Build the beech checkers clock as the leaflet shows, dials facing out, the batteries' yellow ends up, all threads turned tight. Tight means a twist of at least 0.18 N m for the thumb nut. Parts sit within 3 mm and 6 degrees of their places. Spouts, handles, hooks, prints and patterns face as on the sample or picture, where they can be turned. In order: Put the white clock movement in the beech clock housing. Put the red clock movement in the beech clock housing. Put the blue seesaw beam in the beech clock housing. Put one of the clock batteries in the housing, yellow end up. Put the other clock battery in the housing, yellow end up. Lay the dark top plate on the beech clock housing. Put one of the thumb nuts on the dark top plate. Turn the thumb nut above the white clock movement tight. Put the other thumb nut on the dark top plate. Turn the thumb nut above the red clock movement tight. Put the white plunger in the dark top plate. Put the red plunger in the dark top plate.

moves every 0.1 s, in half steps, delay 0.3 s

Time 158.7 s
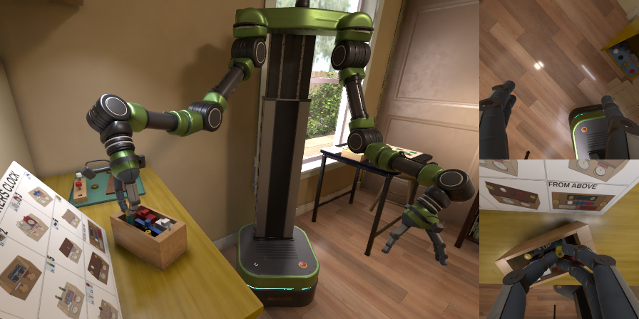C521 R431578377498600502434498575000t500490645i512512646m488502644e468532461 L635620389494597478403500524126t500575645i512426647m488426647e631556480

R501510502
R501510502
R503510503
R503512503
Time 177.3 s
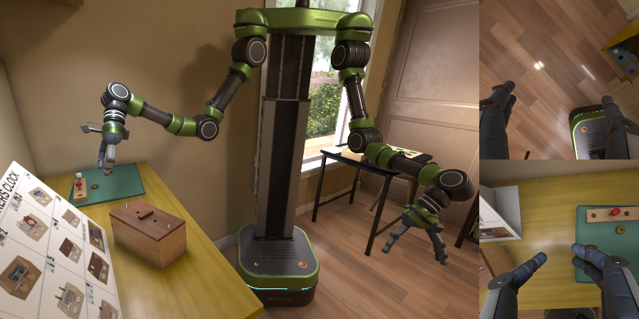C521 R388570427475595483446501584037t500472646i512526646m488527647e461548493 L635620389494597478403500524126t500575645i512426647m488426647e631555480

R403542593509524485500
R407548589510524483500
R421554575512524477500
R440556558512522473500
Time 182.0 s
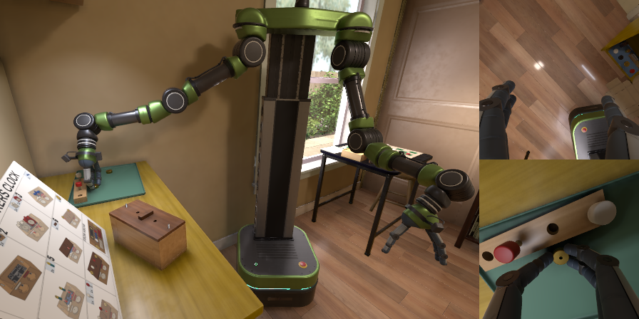C521 R357602455499600502473498596017t500483645i512516646m488518647e432521497 L635620389494597478403500524126t500575645i512426647m488426647e632555480

R503496501
hold
Rt500510496i500492497
hold
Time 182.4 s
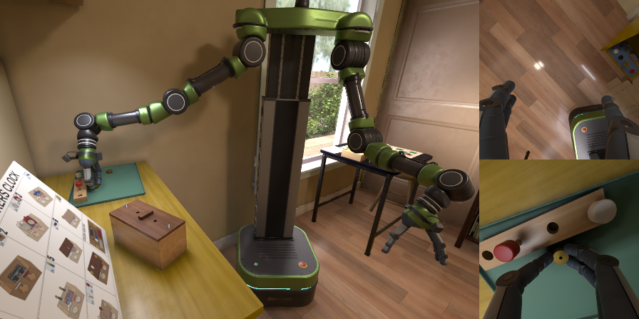C521 R358602455499600502473498596017t500483645i512516647m488518647e433522497 L635620389494597478403500524126t500575645i512426647m488426647e632555480

hold
hold
hold
R503478501
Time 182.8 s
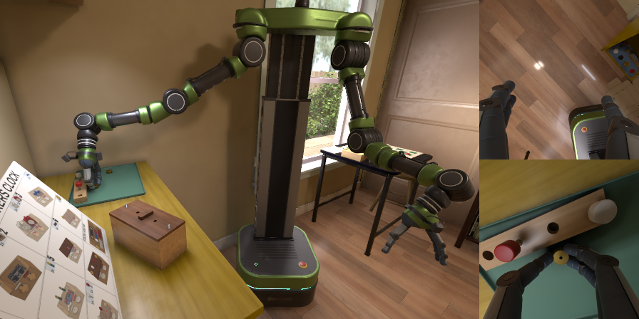C521 R358602455499600502473498596017t500483645i512516646m488518647e433522497 L635620389494597478403500524126t500575645i512426647m488426647e632555480

R504458500499498503500
R517442493494490511500
R530436483491482521500
R554434464489474526500
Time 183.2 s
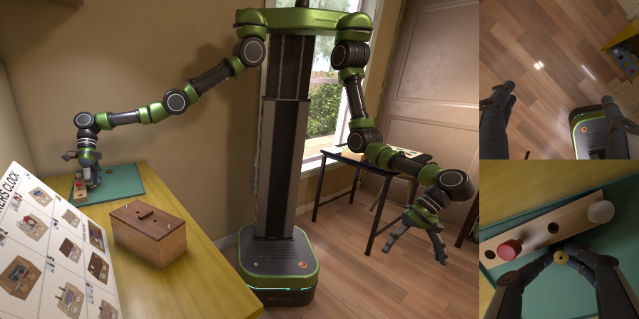C521 R358597455498600501473498596017t500483645i512516646m488518647e434524497 L635620389494597478403500524126t500575645i512426647m488426647e632555480

R576432444488470529500
R593436428489468524500
R603440420491470519500
R605448414493472514500
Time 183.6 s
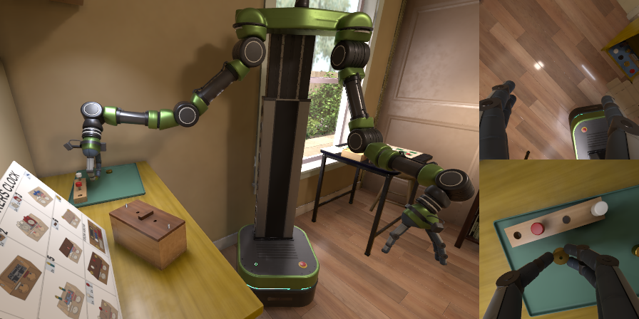C521 R365588449485599495461499592017t500483645i512516646m488518647e447539499 L635620389494597478403500524126t500575645i512426647m488426647e632555480

R607454414493472509500
R607460414494474507500
R607462414493474505500
R606466412494476502500
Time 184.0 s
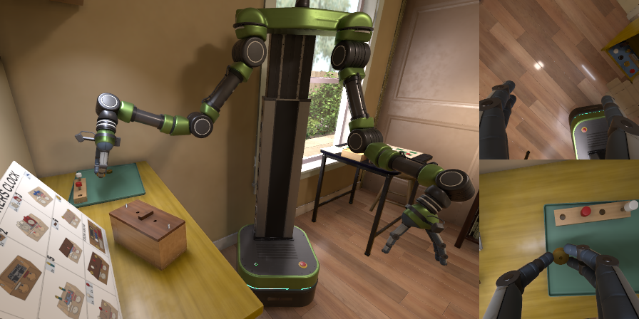C521 R382578434477596486445499584017t500483645i512516646m488518647e459548496 L635620389494597478403500524126t500575645i512426647m488426647e631555480

R608468411496476500500
R608470411497476499500
R608472411497474499500
R608476411499474498500
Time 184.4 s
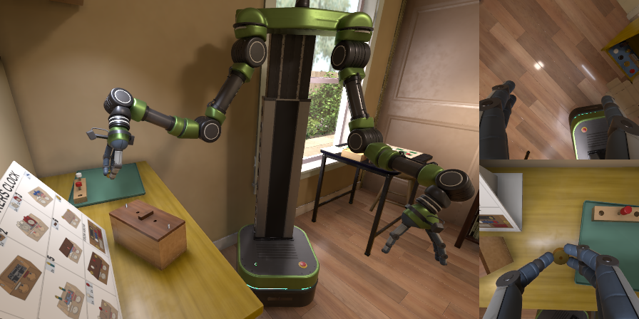C521 R401572418477595480433500574017t500483645i512516646m488518647e467551491 L635620389494597478403500524126t500575645i512426647m488426647e631555480

R607478409501474497500
R607480409502476495500
R607484409504474494500
R607490409508474492500
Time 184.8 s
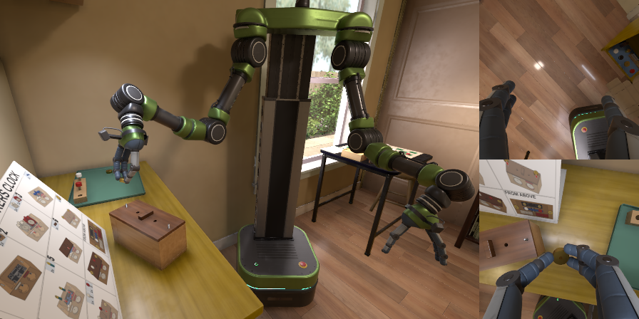C521 R420568402481595476422500563017t500483645i512516646m488518647e472550483 L635620389494597478403500524126t500575645i512426647m488426647e631555480

R609492408510472493500
R608500411514470492500
R604508413518470492500
R591520423522470491500
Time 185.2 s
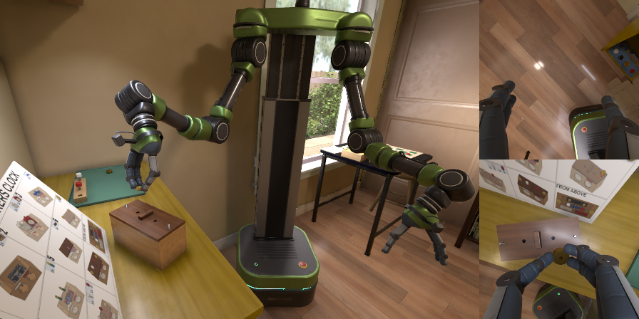C521 R439567385488597478413501550017t500483645i512516646m488518647e475545473 L635620389494597478403500524126t500575645i512426647m488426647e631555480

R573528437527470491500
R548530458525476492500
R526526478521482493500
R511518495513490495500
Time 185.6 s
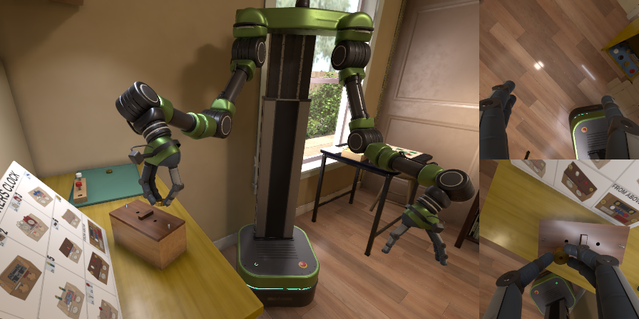C521 R455570371496599490406500533017t500483645i512516646m488518647e478535458 L635620389494597478403500524126t500575645i512426647m488426647e631556480

hold
R502500504
hold
hold
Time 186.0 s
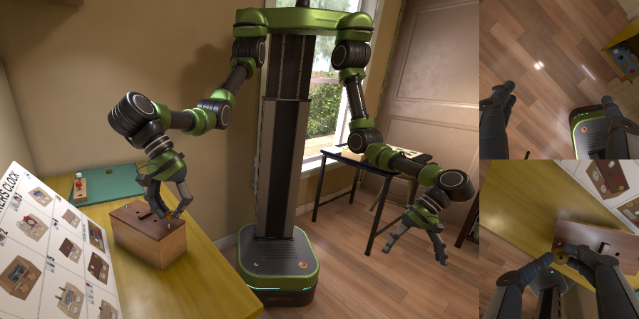C521 R459574369500600500403500525017t500483645i512516646m488518647e477527452 L635620389494597478403500524126t500575645i512426647m488426647e631556480

hold
R501498502
R499498503
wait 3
R501498502
R501502497
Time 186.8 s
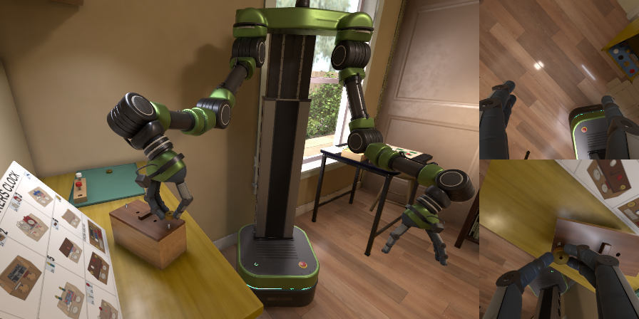C521 R459574369500600500403500526017t500483645i512516646m488518647e477527452 L635620389494597478403500524126t500575645i512426647m488426647e631556480

R500504496
R500506494
R500506494
R499504492
R500506494
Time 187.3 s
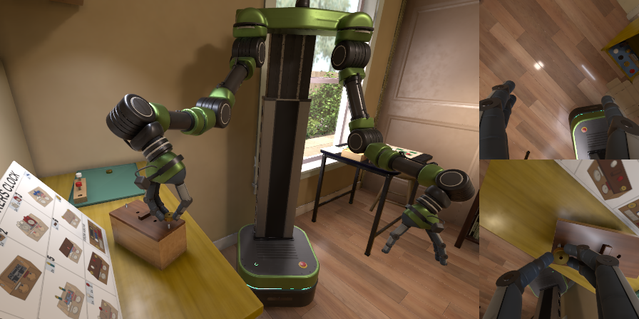C521 R458575367500600500403500525017t500483645i512516646m488518647e477526451 L635620389494597478403500524126t500575645i512426647m488426647e631556480

R501506497
R502508499
R501508502
R502510504
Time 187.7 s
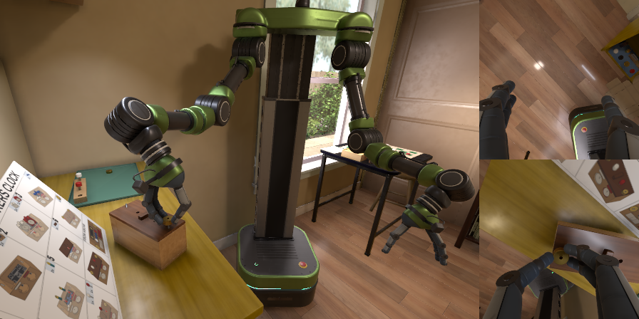C521 R458577366500600500403500526017t500483645i512516646m488518647e476524450 L635620389494597478403500524126t500575645i512426647m488426647e631556480

R502510504
R502510504
hold
hold
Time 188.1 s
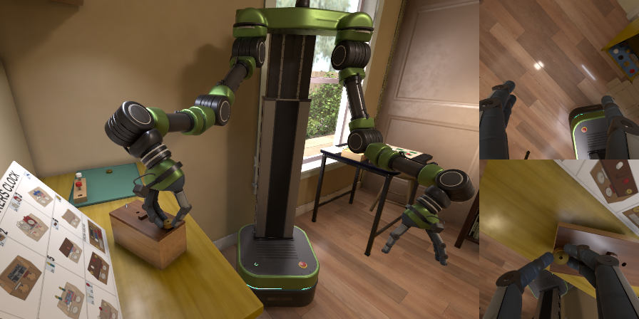C521 R458579366500600500403500526017t500483645i512516646m488518647e477524450 L635620389494597478403500524126t500575645i512426647m488426647e631556480

R502498504
hold
hold
hold
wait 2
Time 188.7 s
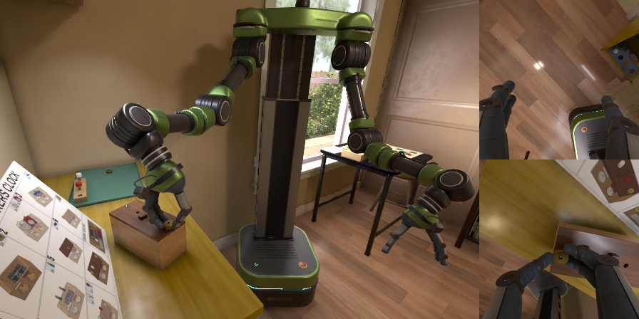C521 R458579366500600500403500526017t500483645i512515646m488518647e477524450 L635620389494597478403500524126t500575645i512426647m488426647e631556480

R500496504500510500500t500509497
R500496504500526500500
R500496504500556500500
R500498504500584500500
R500498504500604500500
R502498504498610501500
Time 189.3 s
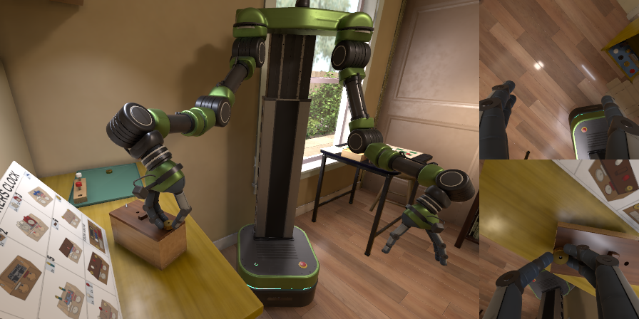C521 R458579366500600500408500539017t500483645i512515646m488518647e477528452 L635620389494597478403500524126t500575645i512426647m488426647e631556480

R501498502498612501500
R501496502498612501500
R501496502498612501500
R501496502498606501500
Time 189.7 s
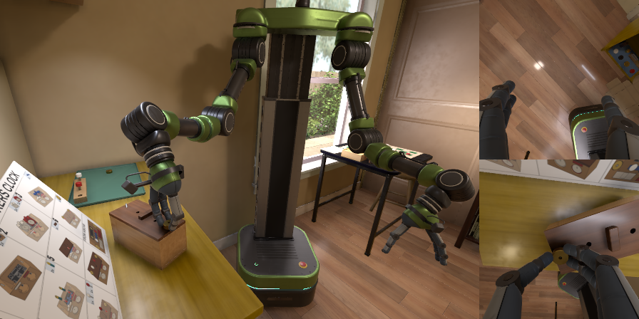C521 R458579366500600501449499586017t500483645i512515646m488517646e482538460 L635620389494597478403500524126t500575645i512426647m488426647e631556480

R502496499496576502500
hold
hold
hold
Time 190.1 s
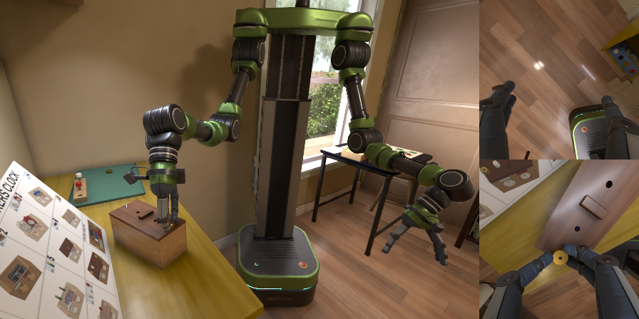C521 R458579366500600501508499600017t500483645i512515646m488518647e488543463 L635620389494597478403500524126t500575645i512426647m488426647e631556480

hold
R503496501500498500500t500507498i500495498m500494498
R503496501500488500500t500502499i500498499m500498499
R503492501500450500500t500499500i500501500m500501500
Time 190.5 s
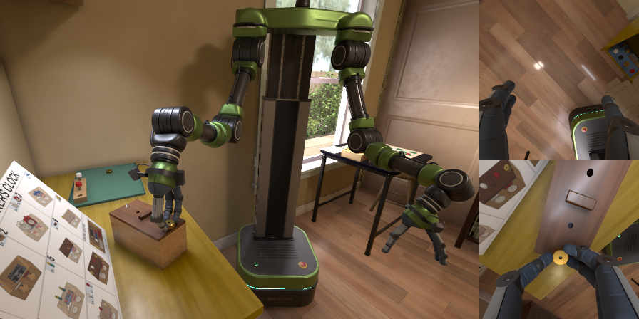C521 R458579366500600500514500599017t500483645i512515646m488518647e488543463 L635620389494597478403500524126t500575645i512426647m488426647e631556480

R503490501500410500500t500498500i500502500m500502500
R503488501500380500500t500498500m500502500
R501488502499368498500
R501488502499364498500i500501500
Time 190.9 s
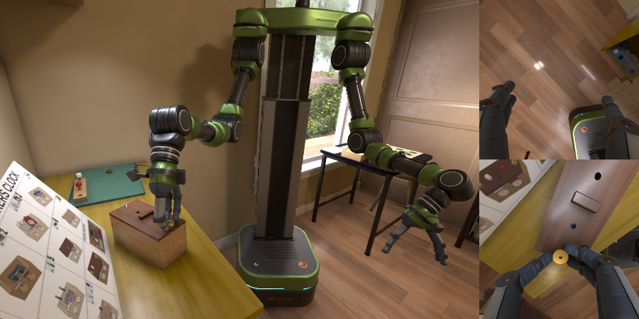C521 R458579366499600501489499599020t500481645i512518647m488519647e486542462 L635620389494597478403500524126t500575645i512426647m488426647e631556480

R501488502499364498500t500499500
R503488501499366498500i500502500
R503486503499374498500
R503488503499412498500
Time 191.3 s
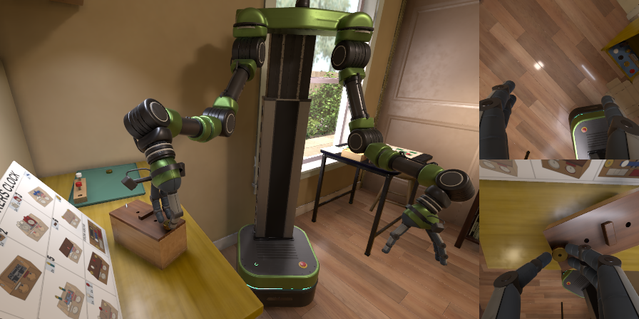C521 R458577366499600501420499561023t500480645i512518646m488520647e479532455 L635620389494597478403500524126t500575645i512426647m488426647e631556480

R502492504499454498500
R502496504
hold
hold
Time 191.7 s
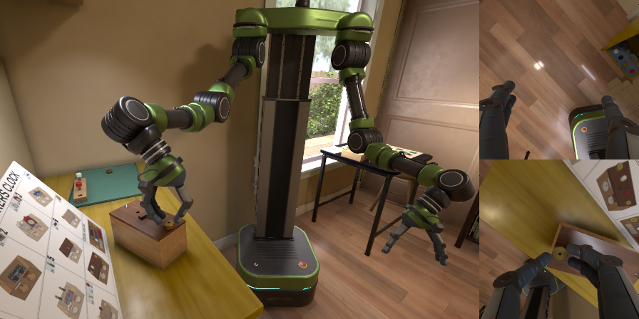C521 R458576366500600500400500507024t500479645i512520646m488520647e476520447 L635620389494597478403500524126t500575645i512426647m488426647e631556480

Rt500504500i500496500m500496500
R501500502500502500500t500505500m500495500
R501502502i500496500m500495500
R502502504500500500500t500506498i500496499m500495499
R502506504t500501500i500498500m500498500
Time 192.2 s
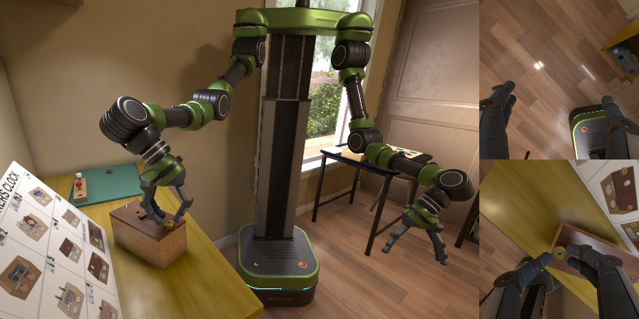C521 R458576366500600500400500505019t500482645i512517646m488518647e476519447 L635620389494597478403500524126t500575645i512426647m488426647e631556480

R502510504500506500500
R501510502501546502500
R501506502501590502500
R502504504498622501500
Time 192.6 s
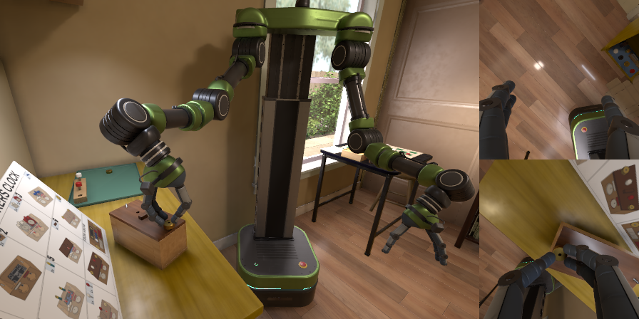C521 R458577366500600500400500508013t500485645i512514646m488514647e476519447 L635620389494597478403500524126t500575645i512426647m488426647e631556480

R502502504497634499500
R502502504497638499500
R501502502497638499500
R501502502498638501500
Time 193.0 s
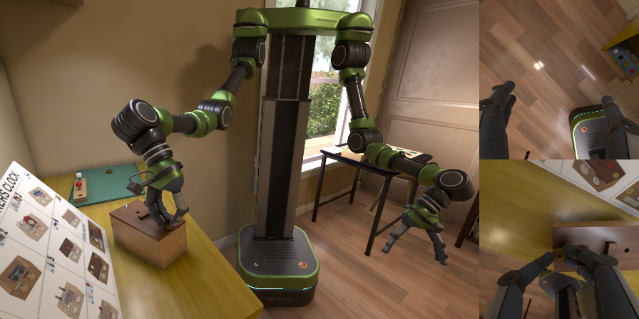C521 R458578366499600501422499563014t500484645i512514646m488515647e479533456 L635620389494597478403500524126t500575645i512426647m488426647e631556480

R500500500498630501500
R502490499498592501500
R502482499498540501500
R501484502498470501500
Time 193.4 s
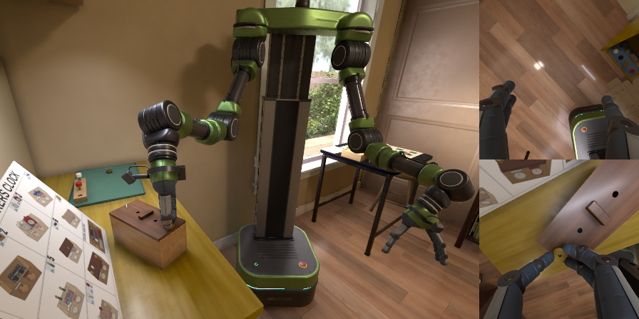C521 R458578366500600501493499600014t500484645i512514646m488515647e486542462 L635620389494597478403500524126t500575645i512426647m488426647e631555480

R501490502498414501500
R500496504500380500500
R501496502500368500500
R501496502499364498500
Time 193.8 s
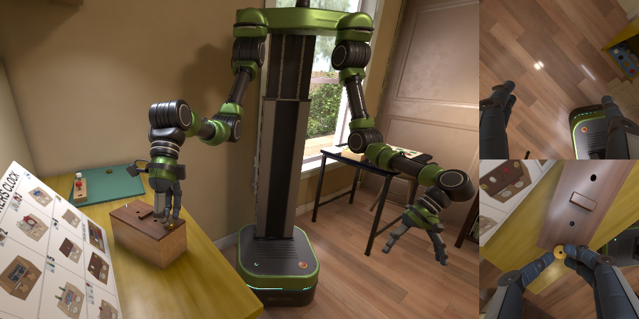C521 R458576366500600501491499600013t500484645i512515646m488515647e486542462 L635620389494597478403500524126t500575645i512426647m488426647e631556480

R500496500497362499500
R503496501497362499500
R503498501499370498500
R503504503499410498500
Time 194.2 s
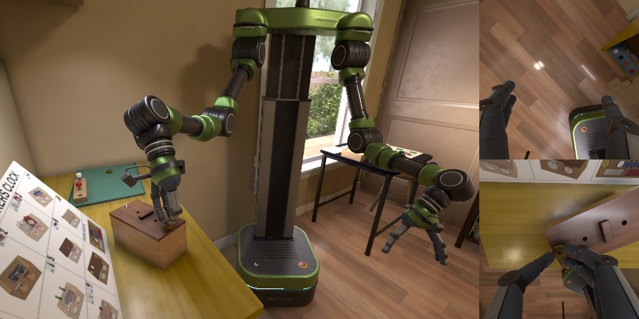C521 R458576366499600501421499562013t500484645i512515646m488515647e479532455 L635620389494597478403500524126t500575645i512426647m488426647e631556480

R503512503499462498500
R502514504500532500500
R499508503500588500500
R499504503500622500500
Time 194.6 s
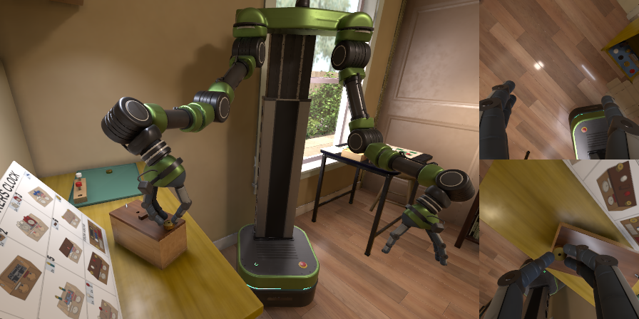C521 R458577366500600500400500509013t500484645i512515646m488515647e476520447 L635620389494597478403500524126t500575645i512426647m488426647e631556480

R501502502499634498500
R501502502497638499500
R500502500498640501500
R500502500498640501500
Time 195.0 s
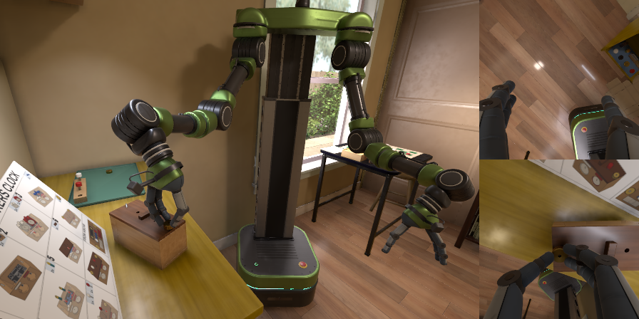C521 R458578366499600501422499563014t500484645i512515646m488515647e479532455 L635620389494597478403500524126t500575645i512426647m488426647e631556480

R502500499498632501500
R502490499496592502500
R502482499496540502500
R501484502496472502500
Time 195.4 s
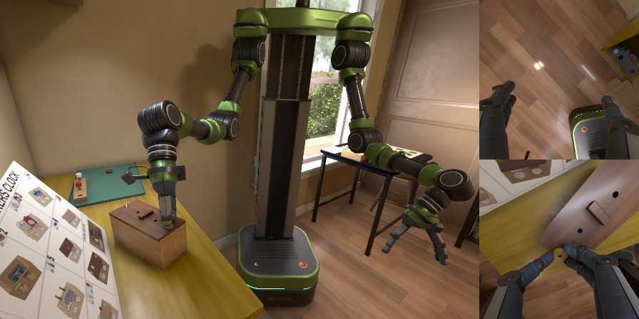C521 R458578366500600502493498600014t500484645i512515646m488515647e486541462 L635620389494597478403500524126t500575645i512426647m488426647e631555480

R501490502498416501500
R502494504500380500500
R501496502500366500500
R500496500499364498500
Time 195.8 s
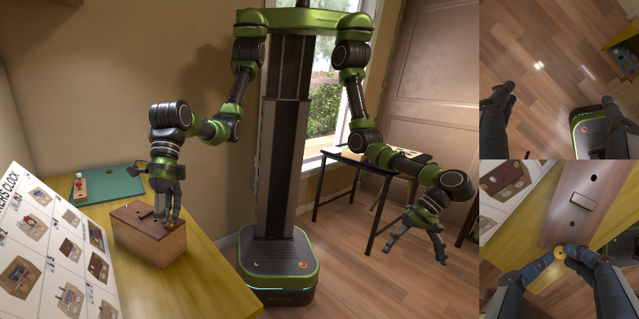C521 R458576366500600501491499600013t500484645i512515646m488515647e486542462 L635620389494597478403500524126t500575645i512426647m488426647e631556480

R500496500499364498500
R501496502499364498500
R503498503499370498500
R503504503498410496500
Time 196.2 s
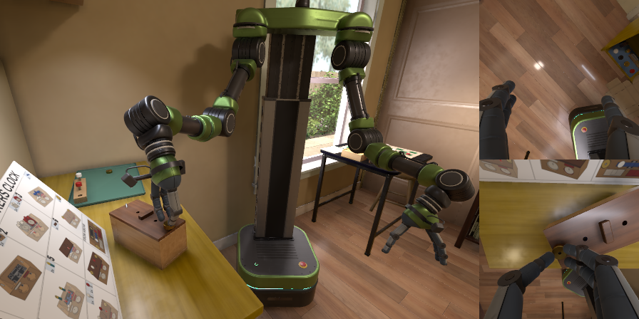C521 R458576366499600501415499553013t500484645i512515646m488515647e479532455 L635620389494597478403500524126t500575645i512426647m488426647e631556480

R503512503499460498500
R501514502500532500500
R499508503500588500500
R501504502500622500500
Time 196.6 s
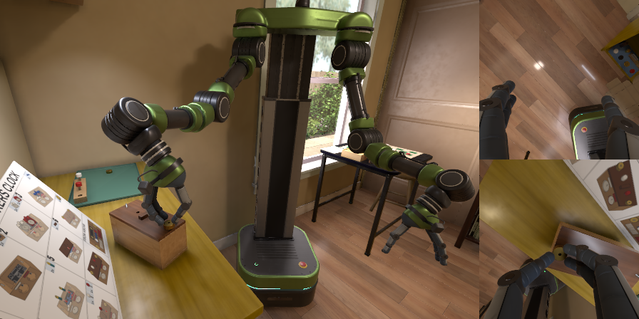C521 R458577366500600500400500507013t500484645i512515646m488515647e476520447 L635620389494597478403500524126t500575645i512426647m488426647e631556480

R502502504497634499500
R501502502498638501500
R501502502498640501500
R500502500498640501500
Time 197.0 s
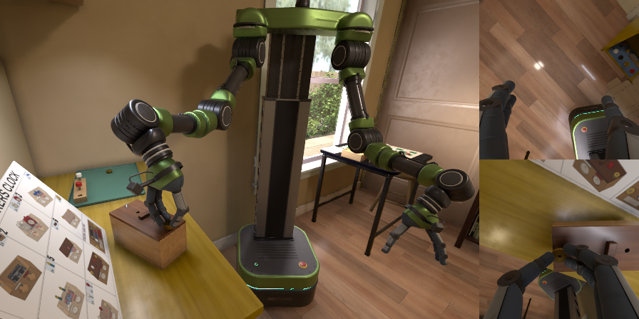C521 R458578366500600501429499570014t500484645i512515646m488515647e479532455 L635620389494597478403500524126t500575645i512426647m488426647e631556480

R500500500496632500500
R502500499496592500500
R502500499496548502500
hold
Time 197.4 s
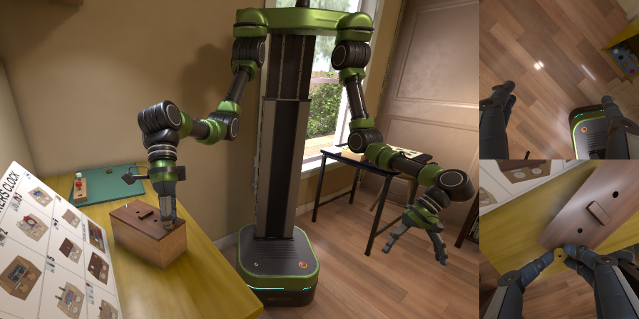C521 R458578366500600502493498600014t500484645i512515646m488515647e486542462 L635620389494597478403500524126t500575645i512426647m488426647e631555480

Rm500498499
hold
hold
R501492502
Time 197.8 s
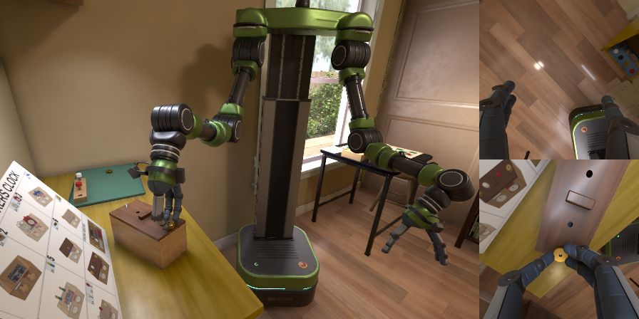C521 R458578366500600500513500599014t500484645i512515646m488516647e488543463 L635620389494597478403500524126t500575645i512426647m488426647e631555480

R501484502500494500500m500497499
R501482502500456500500
R501488502500412500500m500499500
R501494502499380498500m500501500
R501496502497366499500m500501501
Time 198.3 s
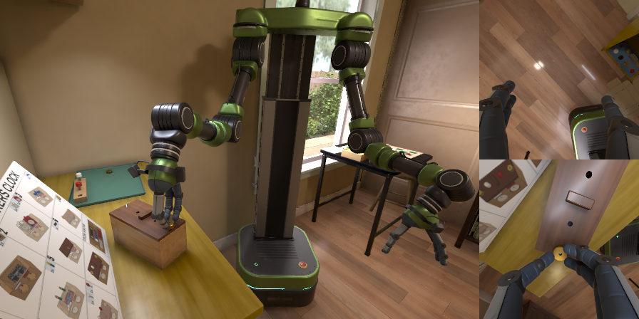C521 R458576366500600501506499600013t500484645i512515646m488514646e487542462 L635620389494597478403500524126t500575645i512426647m488426647e631556480

R501496502497364499500
R501496502497362499500
R503496501499364498500
R503498501499372498500
